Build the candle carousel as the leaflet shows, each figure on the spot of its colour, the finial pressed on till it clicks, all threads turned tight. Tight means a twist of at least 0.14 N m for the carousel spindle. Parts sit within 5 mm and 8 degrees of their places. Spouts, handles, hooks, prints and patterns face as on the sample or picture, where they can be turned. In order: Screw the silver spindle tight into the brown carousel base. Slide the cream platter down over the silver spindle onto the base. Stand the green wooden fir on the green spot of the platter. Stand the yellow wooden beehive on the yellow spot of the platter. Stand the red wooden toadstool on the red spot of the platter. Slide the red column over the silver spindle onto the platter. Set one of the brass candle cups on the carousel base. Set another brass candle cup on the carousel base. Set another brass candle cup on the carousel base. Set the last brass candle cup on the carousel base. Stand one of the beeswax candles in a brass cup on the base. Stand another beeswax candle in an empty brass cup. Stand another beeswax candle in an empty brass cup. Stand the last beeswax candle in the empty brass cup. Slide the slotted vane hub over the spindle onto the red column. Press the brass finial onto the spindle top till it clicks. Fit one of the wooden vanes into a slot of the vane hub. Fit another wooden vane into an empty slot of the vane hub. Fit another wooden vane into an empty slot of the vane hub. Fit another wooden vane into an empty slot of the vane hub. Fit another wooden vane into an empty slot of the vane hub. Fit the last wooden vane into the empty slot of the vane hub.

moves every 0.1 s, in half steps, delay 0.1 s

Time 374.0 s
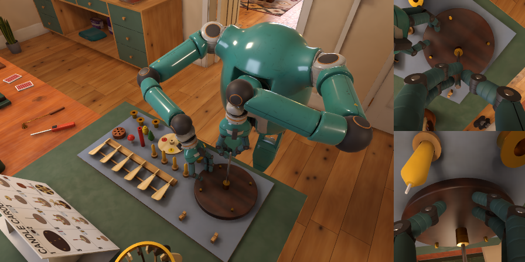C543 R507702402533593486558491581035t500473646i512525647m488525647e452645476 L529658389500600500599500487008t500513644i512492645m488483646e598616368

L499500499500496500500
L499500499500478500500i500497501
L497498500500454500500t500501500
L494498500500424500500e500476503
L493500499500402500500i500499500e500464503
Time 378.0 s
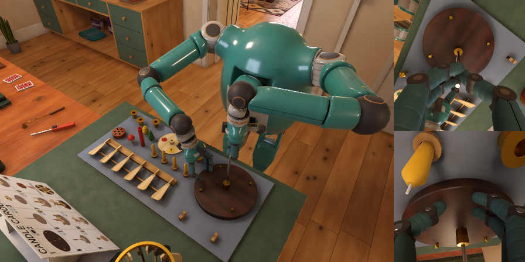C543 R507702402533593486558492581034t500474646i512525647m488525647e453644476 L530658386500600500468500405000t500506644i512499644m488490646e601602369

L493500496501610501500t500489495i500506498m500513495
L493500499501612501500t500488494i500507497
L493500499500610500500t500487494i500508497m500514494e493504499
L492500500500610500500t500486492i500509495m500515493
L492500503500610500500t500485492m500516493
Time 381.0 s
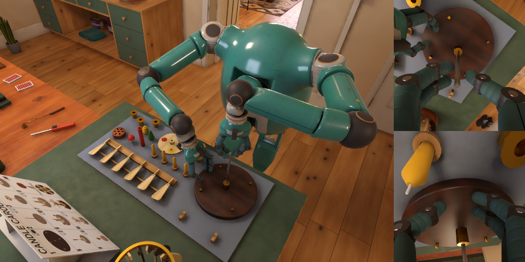C543 R507702402533593486558491581035t500473645i512525647m488525647e452644476 L529658389500600500599500487017t500517645i512484646m488482647e599612368

L494500500500424500500
L493500499500402500500
Rt500499501 L493500499500392500500
L494500497500390500500
L494500497500390500500
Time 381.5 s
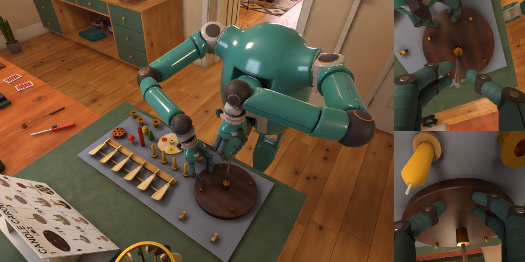C543 R507702402533593486558491581034t500474645i512525647m488525647e452644476 L528658389500600500577500564018t500518645i512483646m488483647e597611369

Rt500498501 L494500494500390500500
L494500494500390500500
L497500494499390501500e501486501
L499500493497388500500
L500500492500390500500
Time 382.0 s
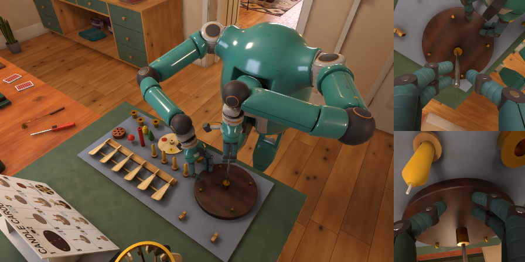C543 R507702402533593486558492581034t500474646i512525647m488525647e452644476 L526658388500600500494500600018t500518645i512483646m488483647e597609369

L501502493500390500500
L503502494500390500500
L503500494500390500500
Rt500498500 L506498494500390500500
L507500496500390500500e507484501
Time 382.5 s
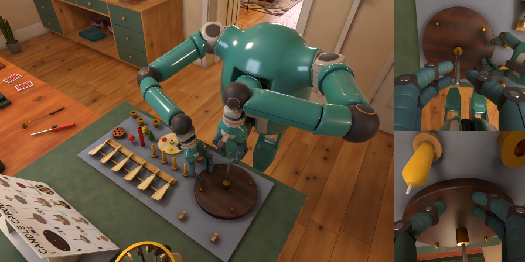C543 R507702402533593486558492581034t500474646i512525647m488525647e452644476 L527658386500600500407500536018t500518645i512483646m488483647e599607369

L506502497499390499500
L504500499499390499500
L506500500500390500500
L507500501500390500500
L506500503500390500500
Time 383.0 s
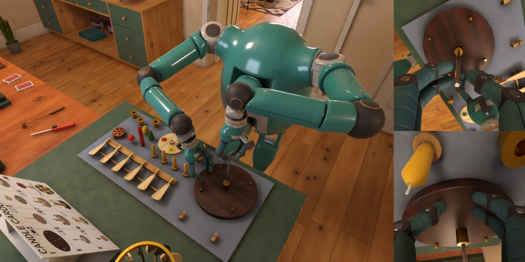C543 R507702402533593486558491581034t500473645i512525647m488525647e452644476 L529658386500600500422500437018t500518645i512483646m488483647e601603369

Rt500498501 L504500504500392500500
L503500506500390500500t500496500i500504500m500504500
L503500506500390500500m500505500
L500500506499390499500t500496500i500505500m500505500e501482504
L500502506499390499500t500496500i500505500m500505500
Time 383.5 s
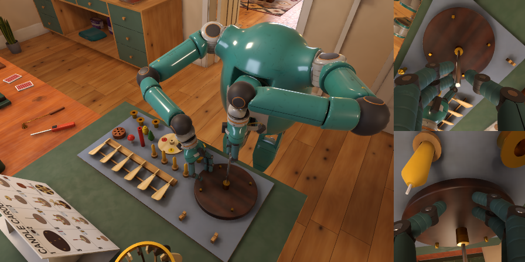C543 R507702402533593486558491581034t500473645i512525647m488525647e452644476 L530658387500600500514500401011t500515645i512486646m488486647e601600370

L499500507500392500500t500496500i500505500m500505500
L499502504500412500500t500496500i500505500m500505500
L499500501500442500500t500496500i500505500m500500499
L500500500500490500500t500496500i500505500m500500499
L501500496500536500500i500501500m500502499
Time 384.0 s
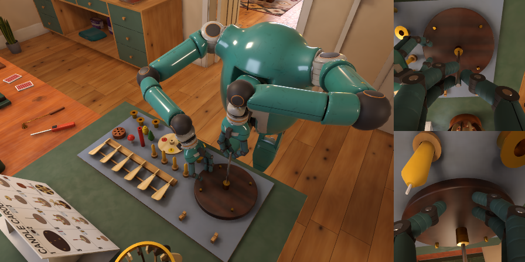C543 R507702402533593486558491581035t500473646i512525647m488525647e452644476 L530658389500600500578500437001t500509645i512493647m488489647e601598370

L501500493500574500500t500495498i500504498m500508498
L501500493500598500500t500490494i500508495m500513495
L499502493500608500500t500487492i500510494m500516493e501508499
L499500493500610500500t500486492i500510495m500516493
L497500494500610500500t500486492m500517493
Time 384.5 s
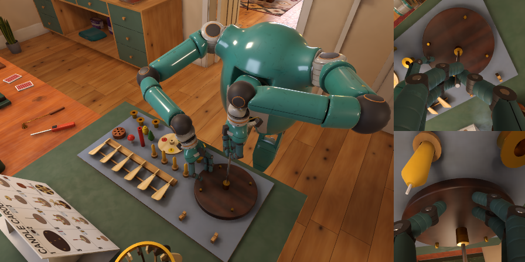C543 R507702402533593486558492581035t500473646i512525647m488525647e452644476 L530658387500600500509500400000t500506644i512498644m488490647e602601370

L496500493501608499500t500484491i500510495m500518492
L494500494501610499500
L493500496500612500500
L491500497500610500500
L490500499500610500500
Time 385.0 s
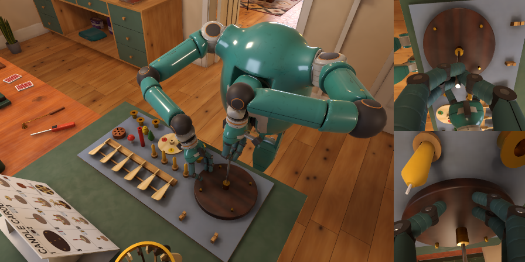C543 R507702402533593486558491581035t500473646i512525647m488525647e452644476 L529658386500600500419500442000t500505644i512500644m488491647e600605369

L492500500501610501500e494504500
L493500501501610501500
L493500504500610500500
L493500504500612500500
L494500506500610500500
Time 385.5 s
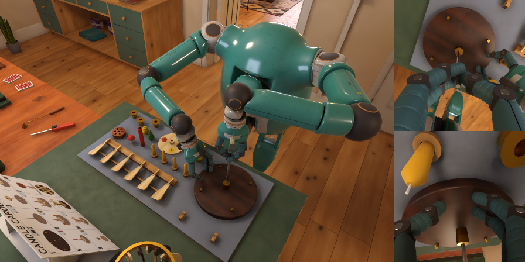C543 R507702402533593486558491581034t500473646i512525647m488525647e452644476 L527658386500600500405500531000t500505644i512500644m488491647e599606369

L496500507500610500500m500519491
L497500509501610501500
L499500507501610501500
L500500508500610500500
L501500507500612500500e499500499
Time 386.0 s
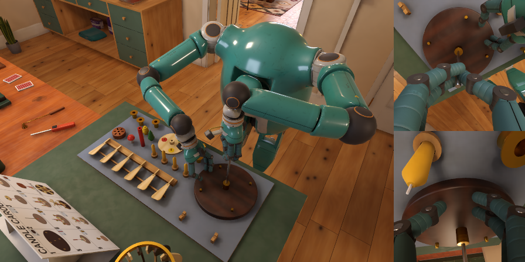C543 R507702402533593486558491581034t500474645i512525647m488525647e452644476 L526658388500600500489500599000t500505644i512500644m488491647e597610369

L503500506501610499500
L506498506501610499500
L507500504500610500500
L506500503501610501500
L507500501501610499500
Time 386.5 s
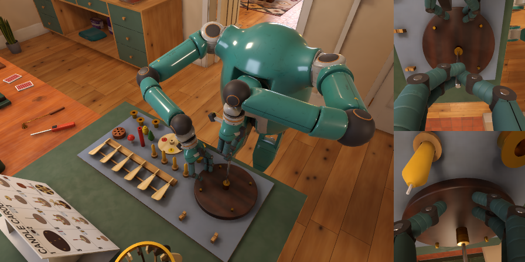C543 R506702402533593486558491581034t500474645i512525647m488525647e452644476 L528659389500600500580500560000t500505644i512500644m488491647e598611368

L507500499500606500500t500488494i500507497m500515494
L504500499500586500500t500496498i500502499m500505498
L504500499501562499500t500501500i500499500m500499500
L501500499501534499500t500502500i500498500m500498500
L501500499t500503500i500497500m500497500
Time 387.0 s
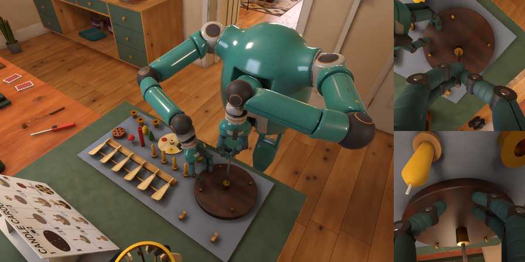C543 R507702402533593486558491581034t500474646i512525647m488525647e452644476 L529658389500600500599500485000t500507644i512498644m488489647e598613368

Lt500504500i500496500m500496500
Lt500509500i500489501m500493499
Lt500508501i500489502
Rt500498500 Li500490502m500498500
L499500499500496500500t500503501
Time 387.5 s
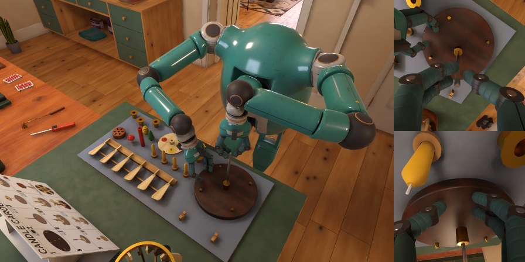C543 R507702402533593486558491581034t500474646i512525647m488525647e452644476 L529658389500600500599500484012t500515645i512489645m488483646e599613368

L497500500500478500500
L496500501500452500500i500498501e499490501
Rt500498501 L494500500500424500500
L493500499500402500500
L493500499500392500500
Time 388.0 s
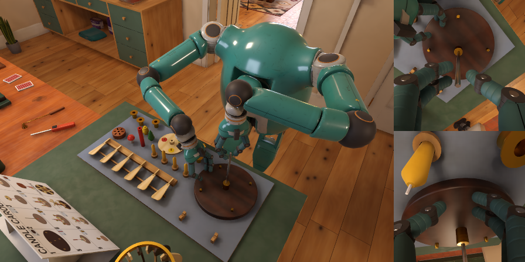C543 R507702402533593486558491581035t500473645i512525647m488525647e452644476 L528658389500600500596500528018t500518645i512483647m488483647e598611368

L494500497499390499500
L494500497499392499500
L496500496499390501500
L497500494499390501500
L497500492500390500500
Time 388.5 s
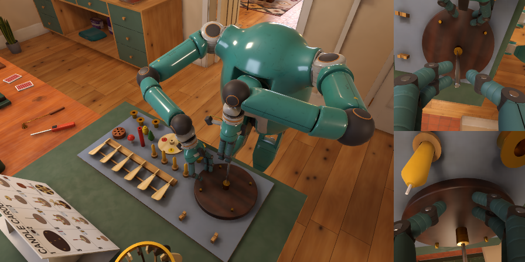C543 R507702402533593486558491581035t500473645i512525647m488525647e452644476 L527658388500600500524500597018t500518645i512483647m488483647e597610369

L499500493500390500500e501486501
Rt500499501 L499500493500390500500
L500500494500392500500
L503502494500390500500
L504500493499388499500
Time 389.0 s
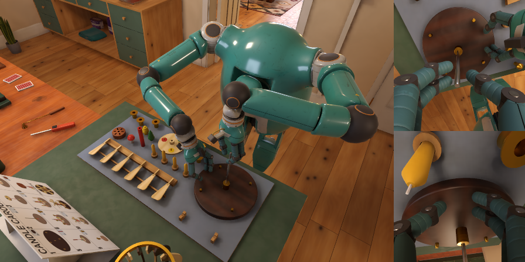C543 R507702402533593486558491581034t500474645i512525647m488525647e452644476 L527658387500600500437500578018t500518645i512483647m488483647e598608369

Rt500498501 L506500494499390499500
L506500497500390500500
L506500497499390501500
L506500500500390500500e507484501
L506500500500392500500
